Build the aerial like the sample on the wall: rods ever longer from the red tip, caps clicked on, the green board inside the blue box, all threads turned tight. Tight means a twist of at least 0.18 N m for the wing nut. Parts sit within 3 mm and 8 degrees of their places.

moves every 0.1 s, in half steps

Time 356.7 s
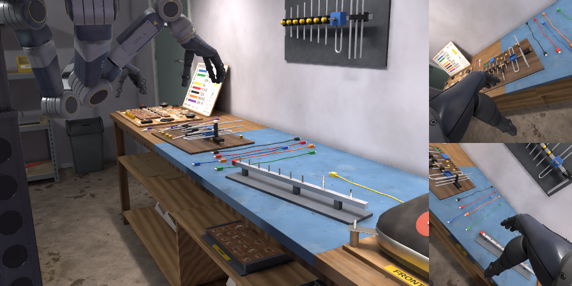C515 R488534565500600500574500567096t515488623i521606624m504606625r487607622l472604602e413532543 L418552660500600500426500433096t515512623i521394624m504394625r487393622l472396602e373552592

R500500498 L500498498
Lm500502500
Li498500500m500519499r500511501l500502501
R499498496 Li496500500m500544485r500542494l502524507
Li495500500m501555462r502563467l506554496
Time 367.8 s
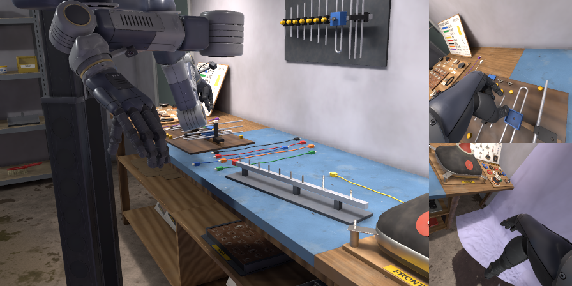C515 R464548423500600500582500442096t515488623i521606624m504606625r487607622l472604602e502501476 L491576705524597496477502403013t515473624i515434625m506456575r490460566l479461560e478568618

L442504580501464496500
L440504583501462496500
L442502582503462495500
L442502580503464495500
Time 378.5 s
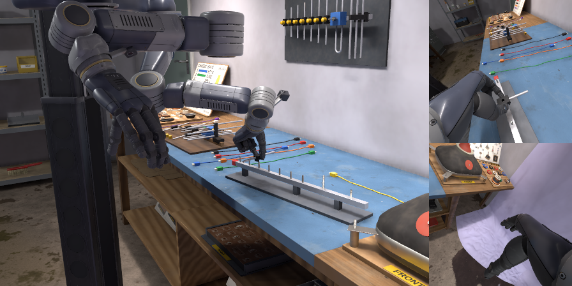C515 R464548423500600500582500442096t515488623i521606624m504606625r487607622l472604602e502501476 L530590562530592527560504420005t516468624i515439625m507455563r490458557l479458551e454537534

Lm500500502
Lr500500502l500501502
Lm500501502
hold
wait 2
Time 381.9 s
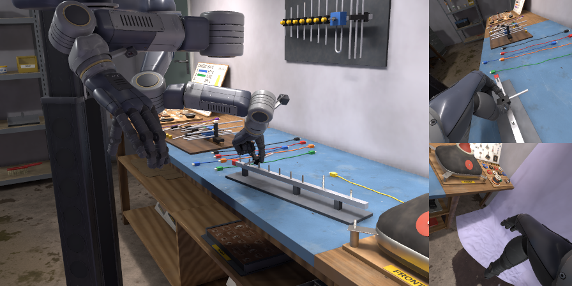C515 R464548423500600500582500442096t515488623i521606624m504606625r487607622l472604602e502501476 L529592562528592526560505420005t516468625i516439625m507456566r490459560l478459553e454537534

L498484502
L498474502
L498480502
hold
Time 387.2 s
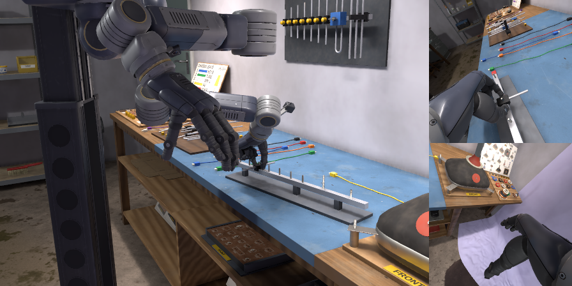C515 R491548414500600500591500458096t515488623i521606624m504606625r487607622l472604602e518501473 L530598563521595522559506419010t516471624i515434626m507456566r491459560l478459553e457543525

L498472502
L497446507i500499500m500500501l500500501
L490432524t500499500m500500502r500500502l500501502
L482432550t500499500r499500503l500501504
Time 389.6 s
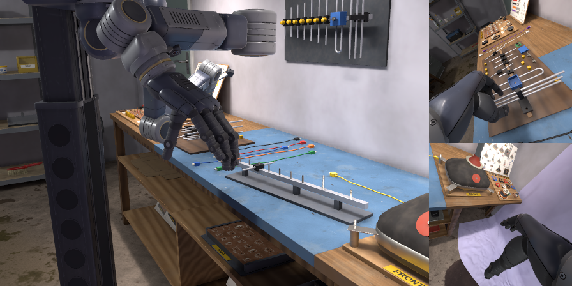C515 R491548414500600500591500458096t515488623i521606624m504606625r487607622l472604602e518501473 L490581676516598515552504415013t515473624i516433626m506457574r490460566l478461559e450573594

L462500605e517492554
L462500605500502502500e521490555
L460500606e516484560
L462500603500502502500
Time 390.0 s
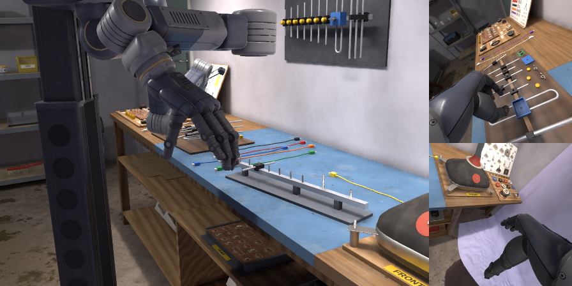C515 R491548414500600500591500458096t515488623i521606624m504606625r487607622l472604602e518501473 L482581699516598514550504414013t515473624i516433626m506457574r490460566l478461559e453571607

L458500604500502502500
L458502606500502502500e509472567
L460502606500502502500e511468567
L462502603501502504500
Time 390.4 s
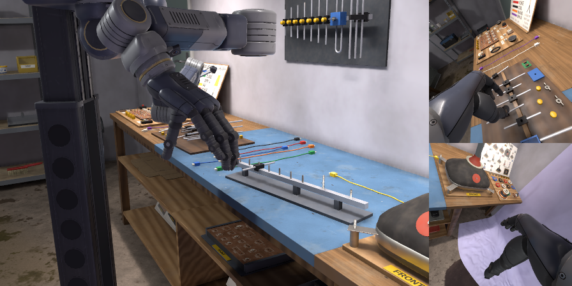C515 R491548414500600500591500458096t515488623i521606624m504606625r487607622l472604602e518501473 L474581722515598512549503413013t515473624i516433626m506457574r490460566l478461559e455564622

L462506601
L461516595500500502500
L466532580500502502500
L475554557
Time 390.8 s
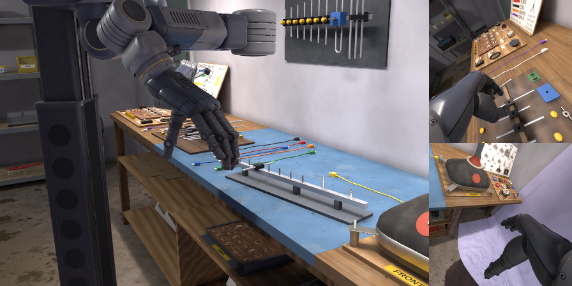C515 R491548415500600500591500458096t515488623i521606624m504606625r487607622l472604602e518501473 L468586742515598511547503412013t515473624i516433626m506457574r490460566l478461559e455554636

L483568531
L490568512
L494552501
L495528497
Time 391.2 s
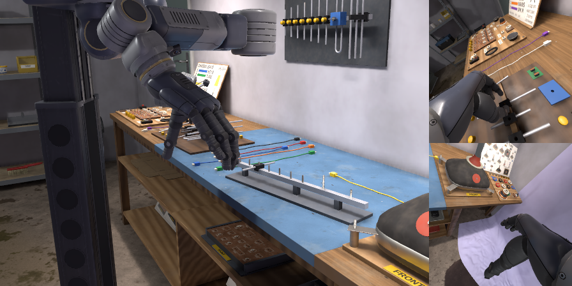C515 R491548415500600500591500458096t515488623i521606624m504606625r487607622l472604602e518501473 L466599745514598511547504412013t515473624i516433626m506457574r490460566l478461559e455553638

hold
hold
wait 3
L499498496
hold
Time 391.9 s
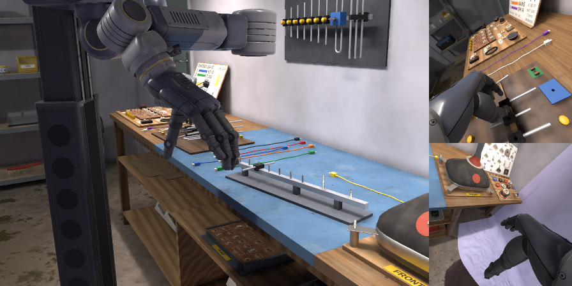C515 R491548415500600500591500458096t515488623i521606624m504606625r487607622l472604602e518501473 L466599745514598512547504412013t515473624i516433626m506457574r490460566l478461559e455553638

L497498496
hold
hold
L492508501
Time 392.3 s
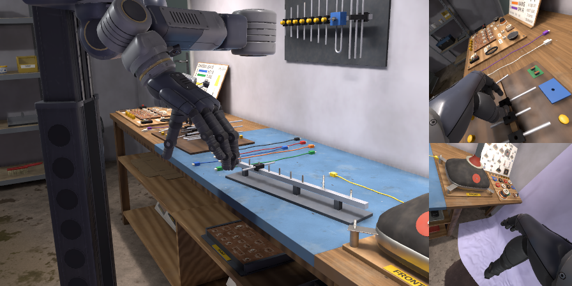C515 R491548415500600500591500458096t515488623i521606624m504606625r487607622l472604602e518501473 L466599744514598512547504412013t515473624i516433626m506457574r490460566l478461559e455553637

L488516502500498500500
L490516504
L494512503
L496510503
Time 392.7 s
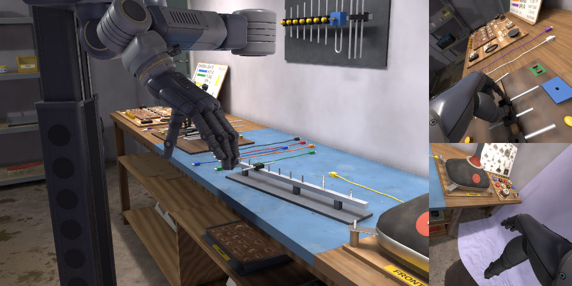C515 R491548415500600500591500458096t515488623i521606624m504606625r487607622l472604602e518501473 L464603745513598512548504412013t515473624i516433626m506457574r490460566l478461559e455553638

L496508503
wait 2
L498500498
hold
Lt500495500i500505500
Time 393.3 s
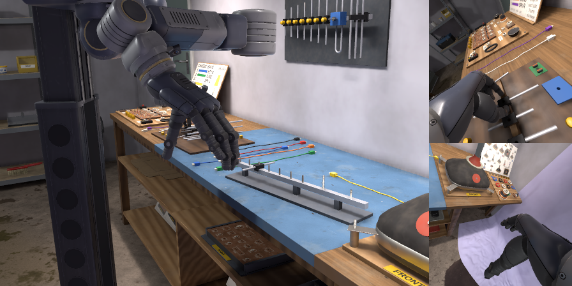C515 R491548414500600500591500458096t515488623i521606624m504606625r487607622l472604602e518501473 L464604746513598512548504412013t515473624i516433626m506457574r490460566l478461559e455552639

Li500506500
Lt500495500i500506500
Lt499495500i500507500
Lt499495500i500503500
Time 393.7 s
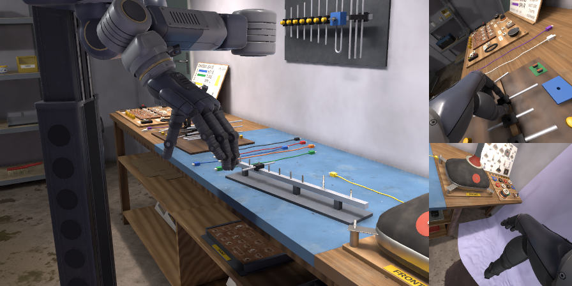C515 R491548414500600500591500458096t515488623i521606624m504606625r487607622l472604602e518501473 L464604746514598512548504412006t515469625i515439627m506457574r490460566l478461559e455552639

Lt500496498i501505498
Lt501492497i502509497m500500498r500500498l500500499
Lt501488496i502513495m500500497r500500497l501500497
L498498500m500500497
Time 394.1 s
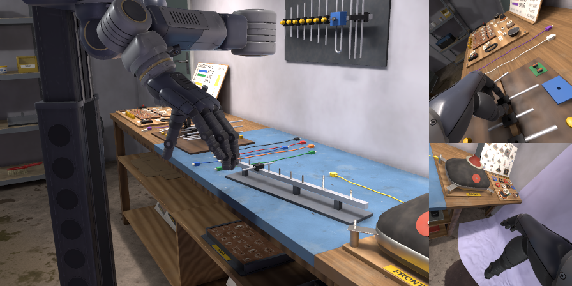C515 R491548414500600500591500458096t515488623i521606624m504606625r487607622l472604602e518501473 L464604746513598512548504412005t515469624i516441625m506457572r490460564l479461557e455552639

L498484498m500500497r500500497l501499497
L498470498i502511497m500500497r500500497
L498464498m500500497l500500498
L498464500t501487496m500500497r500500497l500500498
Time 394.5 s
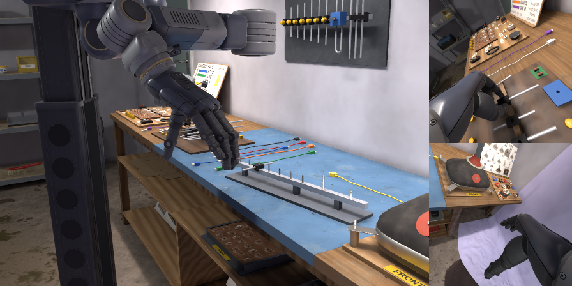C515 R491548415500600500591500458096t515488623i521606624m504606625r487607622l472604602e518501473 L464598746513598512548504412005t515469624i516441626m507456569r490460561l479460555e455552638

L500476500t501489497i501509497m500500497l500500498
Lt501493498i501506498m500500497r500499497l500499498
Lt500494499i500505498m500499498r500499499
L498498498r500498500l500499500
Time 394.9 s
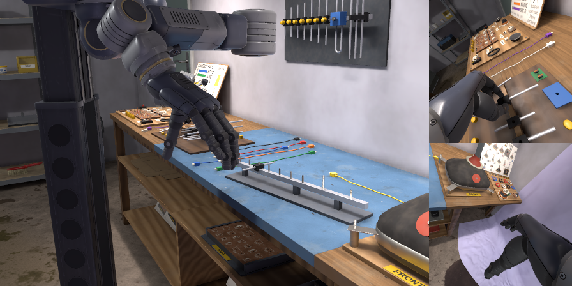C515 R491548415500600500591500458096t515488623i521606624m504606625r487607622l472604602e518501473 L464596746513598512548504412006t515469624i516440626m507456565r490459558l478459552e455552639

L498494498m500500501
L499470496500502500500t501494498l500500501e492498501
L502444489500504500500
L509432468500512500500
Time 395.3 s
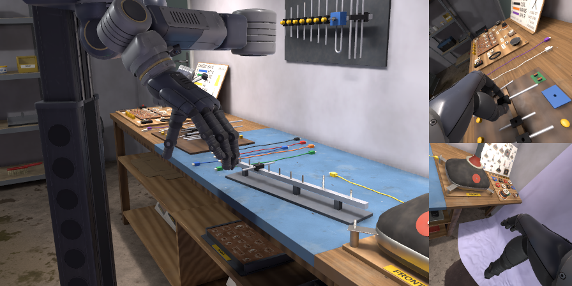C515 R491548415500600500591500458096t515488623i521606624m504606625r487607622l472604602e518501473 L465588744514598512546504411006t515469624i515440626m507456566r490458559l478459553e454552639

L519436444500522500500i501507498r500500501
L530456424500530500500t501492498i501508498e504542451
L536480409498536500500t501491498m500500499r500500499l501500499e511546440
L539494403498538498500t501490497i502510497m500499498r499499498e516546433
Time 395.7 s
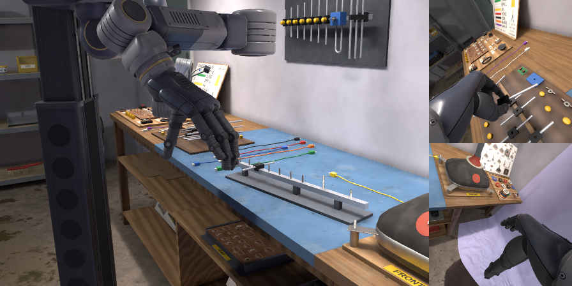C515 R491548414500600500591500458096t515488623i521606624m504606625r487607622l472604602e518501473 L472581727516598508524504403005t516468624i515440626m507456566r490458559l479459553e454561628

L539498403498538498500t501489497i502511496m500499497l500499498e509540432
L539500403498538500500t501488497i502512496r500499498
L537500403498538500500
L539500403498540498500m500500499
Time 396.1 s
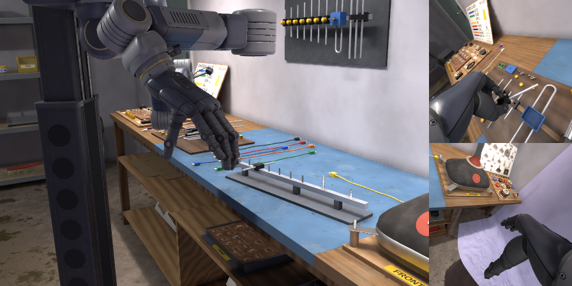C515 R491548414500600500591500458096t515488623i521606624m504606625r487607622l472604602e518501473 L481581706517598503497504400005t516468624i516440625m507455563r490457556l478458551e455568614

L541500404498540498500
L541500404498540498500
L541502404498540500500
L541502402498538500500
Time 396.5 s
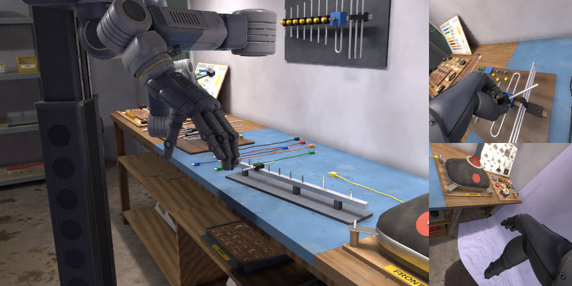C515 R491548414500600500591500458096t515488623i521606624m504606625r487607622l472604602e518501473 L490581685517598498468504405005t516468624i516440626m507455563r490457556l478458551e454572601

L539500403498538498500
L539500405500540498500
L541500404498540498500
L541500404498538500500
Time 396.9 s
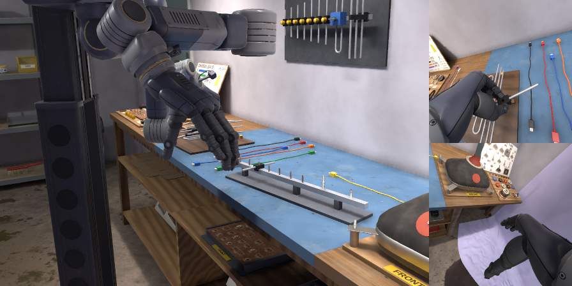C515 R491548414500600500591500458096t515488623i521606624m504606625r487607622l472604602e518501473 L499580664516598493442503418005t516468624i516440626m507455563r490457556l478458551e453574589

L539500405498538500500
L539502405498538500500t501490497i501510497
L539500405498538498500t501489497i501511497
L539500405498538498500t501490497i502510497
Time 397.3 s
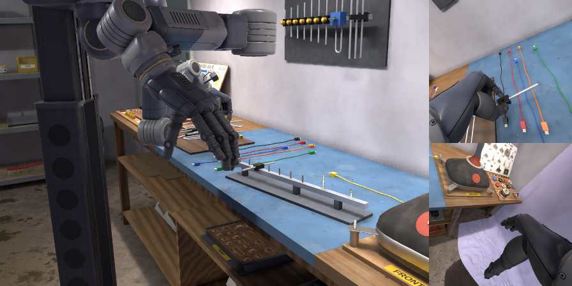C515 R491548414500600500591500458096t515488623i521606624m504606625r487607622l472604602e518501473 L508581643513598488421503438005t516468624i515440626m507455563r490457556l478458551e451573579

L539500405498538500500t501489497i502512496
L540500407498538500500t501492498i501508497
L540500407500538498500t501494498i501507498m500500501
L539500405500538498500t501495499i501505499m500500502r500501501l501500501e489496483
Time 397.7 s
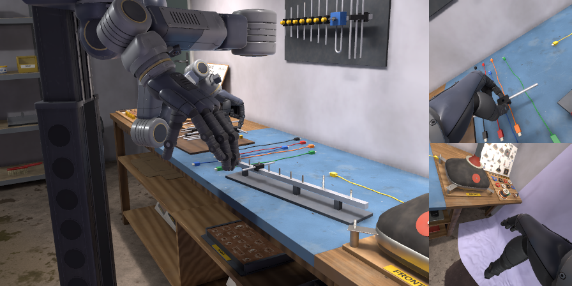C515 R491548414500600500591500458096t515488623i521606624m504606625r487607622l472604602e518501473 L517581622509598485407503463006t516469624i516440626m507455563r490457556l478458551e447572573

L539498405498538500500r500501502l501501502e491498493
L540498407498538500500t501494498i501507498m500501502
L542500406498538500500t500494499i500506498
L540500407498538500500
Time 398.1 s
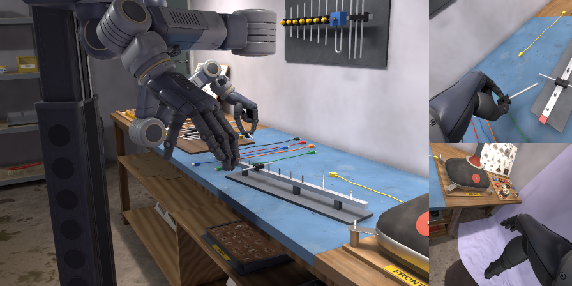C515 R491548414500600500591500458096t515488623i521606624m504606625r487607622l472604602e518501473 L526581601503598482400502491006t516469625i515440626m507456565r490458558l479459553e445572573

L540498407498538498500t500493498i501507498
L539500405498536498500i501506498
L539500405500536498500t501492498i501508498
L541498404500538500500t501491498m500499499r500500499
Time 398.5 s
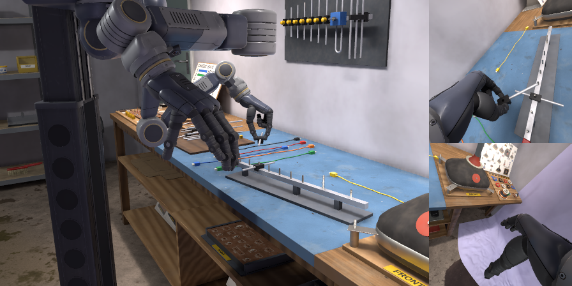C515 R491548414500600500591500458096t515488623i521606624m504606625r487607622l472604602e518501473 L535581579499598482402502520005t516468624i515440626m507456566r490458558l479459553e447573582

L542498406498538500500t501490497i502510497l500499499
L540498407498538498500t501489497i502512496m500499498r499499498
L540498407498538498500t501489497i502513496l500499498e574488571
L541498404498536498500
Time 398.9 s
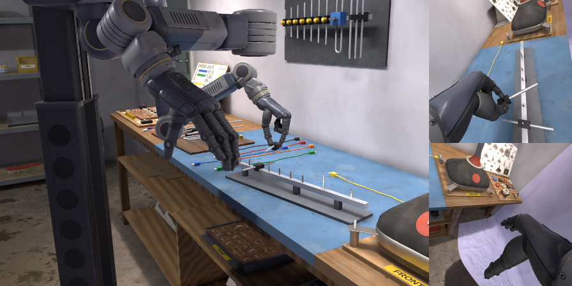C515 R491548414500600500591500458096t515488623i521606624m504606625r487607622l472604602e518501473 L544581559493598483412502547005t516468624i516440626m507455564r490457557l478458551e460573598

L542498406498536500500i502512496
L541498404498538500500r500500499
L542500406498536498500
L540508408498534498500
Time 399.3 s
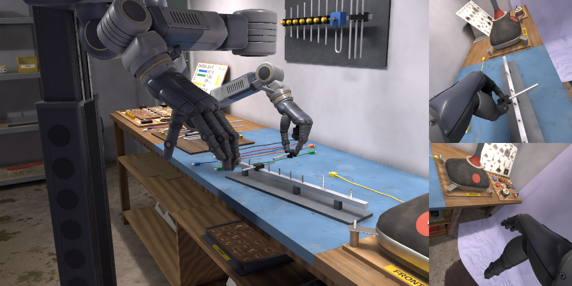C515 R491548414500600500591500458096t515488623i521606624m504606625r487607622l472604602e518501473 L553582538487598486428501570005t516468624i516440626m507455563r490457556l478458551e482565605

L536518419498532498500
L522534448498522498500
L510544476
L503530493498502498500
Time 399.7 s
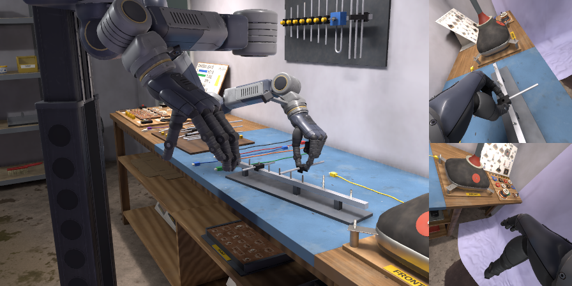C515 R491548414500600500591500458096t515488623i521606624m504606625r487607622l472604602e518501473 L557589527485598487438501579005t516468624i516440626m507455563r490457556l478458551e492561602

Lt501490497i501510497m500500499
Lt501493498i501506498
Lt500494498i500505498m500501501r500500501l500501501
Li501505498m499501503r500501502l501501502
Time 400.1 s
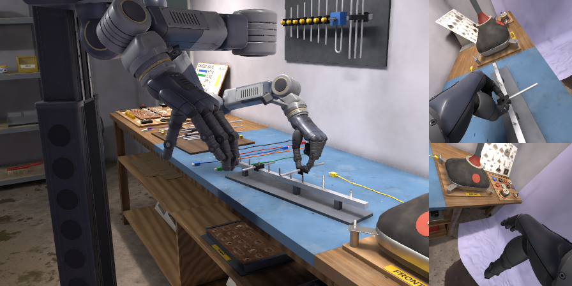C515 R491548414500600500591500458096t515488623i521606624m504606625r487607622l472604602e518501473 L557590527486598487439502579006t516469624i515440626m507456564r490457556l478459551e491561602

L498500502r500501503
L498502502498500498500m500500502l501500502
L499508504497504496500
L499512504497504496500
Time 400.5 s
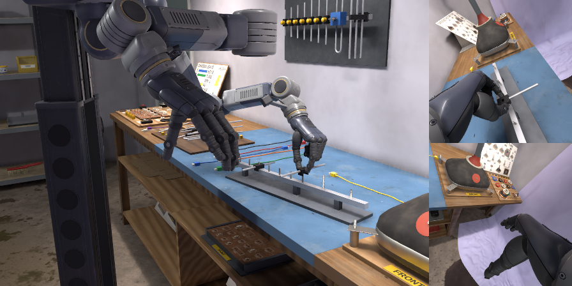C515 R491548414500600500591500458096t515488623i521606624m504606625r487607622l472604602e518501473 L557591528487598486440504580005t515468624i516439625m507456566r490458559l479459553e490562602

L499512504498502498500
L496510503
L496508501
L498510500
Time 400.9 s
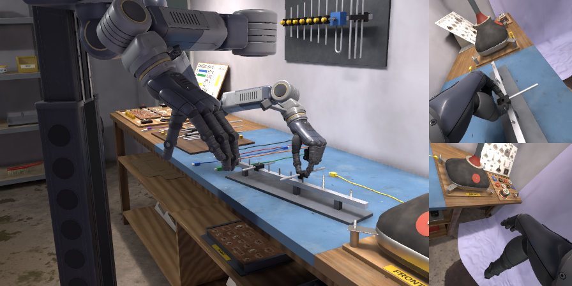C515 R491548414500600500591500458096t515488623i521606624m504606625r487607622l472604602e518501473 L557593528487598485440504580005t515468624i516439625m507456566r490458559l479459554e489563602

L498514500
L498518500
L498520500
L498516502e501500504
